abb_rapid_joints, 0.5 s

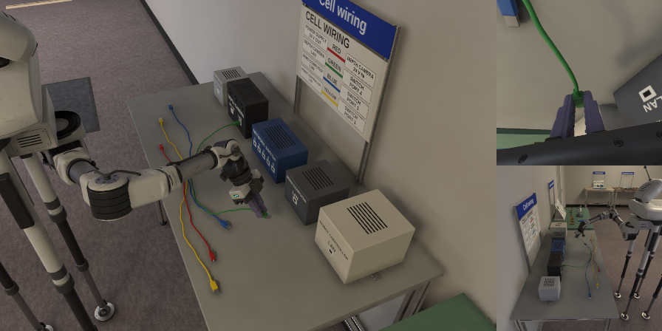R joints 79 106 -98 110 72 -74 87, 737 -287 77, 32 -39 -86, 77 63 0, 14. Torso joints 616. Base. Camera 376 -1055 999, 29 70 -66, 92 -38 0
MoveAbsJ [79.5,106.1,-98.0,110.1,71.5,-73.5,86.7], vmax, fine, tool0;
g_MoveTo 13.8;
Set_torso [615.6];
Set_base [0.0,0.0,0.0];

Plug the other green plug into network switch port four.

MoveAbsJ [74.3,105.9,-96.3,116.6,70.9,-69.2,78.8], vmax, fine, tool0;
g_MoveTo 0.0;
